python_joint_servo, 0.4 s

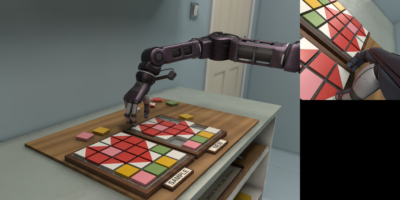R joints 96 34 -104 68 111 -54 -25, 612 -128 59, -7 -9 -99, 60 79 -12, 50, tips 13 8 105, 20 71 105, 5 71 106, -8 34 55, -18 33 49. Torso joints 567. Base. Camera 581 711 360, 0 -96 -27, -100 -1 4
arm.servo_j([1.678, 0.590, -1.819, 1.182, 1.941, -0.941, -0.433])
arm.gripper.move(0.050)
arm.move_thumb(0.013, 0.008, 0.105)
arm.move_index(0.020, 0.071, 0.105)
arm.move_middle(0.005, 0.071, 0.106)
arm.move_ring(-0.008, 0.034, 0.055)
arm.move_little(-0.018, 0.033, 0.049)
torso.move(0.567)
base.move(0.000, 0.000, 0.000)

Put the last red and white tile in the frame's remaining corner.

arm.servo_j([1.736, 0.810, -1.889, 1.338, 1.814, -0.848, -0.161])
arm.move_thumb(0.013, 0.007, 0.105)
arm.move_little(-0.017, 0.033, 0.050)
